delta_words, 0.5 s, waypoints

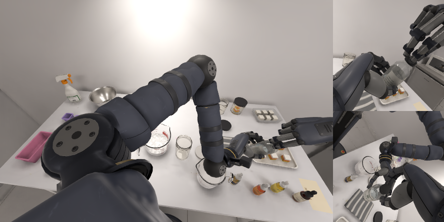R 386 396 230, -12 94 31, -99 -9 -10, 41, tips 15 18 124, 23 74 126, 6 75 125, -10 40 66, -21 39 59. L 366 478 261, 93 38 -5, -19 34 -92, 43, tips 16 -17 125, 21 -75 125, 3 -74 126, -13 -71 122, -28 -70 109. Camera 1577, 0 72 69, 100 0 0

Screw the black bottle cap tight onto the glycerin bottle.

R left 3 down 10 away 3 tipnear 1 tipright 1 close 11t500506500i500496499m500494500r500500500l499500499 L right 0 close 15t502477495i500513498m500505499r501502499l500500500
